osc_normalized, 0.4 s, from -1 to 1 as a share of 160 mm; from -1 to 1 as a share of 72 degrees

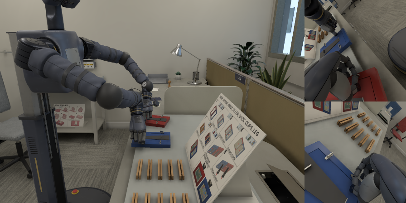R 443 -71 49, 1 0 -100, 26 -97 1, 0, tips 18 39 106, 19 54 107, 6 43 73, -10 41 65, -21 39 59. L 409 195 47, 1 0 -100, -1 100 0, 0, tips 17 -39 105, 20 -53 106, 6 -43 73, -10 -40 65, -21 -39 58. Base. Camera 600 -990 541, -11 95 -29, 99 11 -1

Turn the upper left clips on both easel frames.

[-0.005, 0.008, -0.004, 0.000, 0.006, 0.552, 1.00, 0.005, 0.018, -0.011, 0.007, -0.014, -0.008, 0.000, 0.000, -0.012, 0.000, 0.000, -0.012, 0.000, 0.000, -0.007, -0.010, 0.018, -0.002, 0.002, -0.001, 0.373, 1.00, 0.010, -0.038, -0.038, 0.008, 0.025, -0.026, 0.000, -0.001, -0.016, 0.001, 0.000, -0.016, 0.004, -0.003, -0.015, 0.000, 0.000, 0.000]
